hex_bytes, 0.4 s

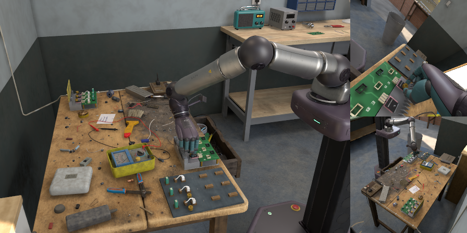R 54 655 978, 0 100 0, 36 0 -93, 3, tips 14 34 123, 16 60 125, 7 44 73, -10 41 66, -21 40 59. Base. Camera 714, 0 46 89, 100 1 0

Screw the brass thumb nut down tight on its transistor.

800800800800800800EB37757FD805872801802800800800800800800800800800800800800
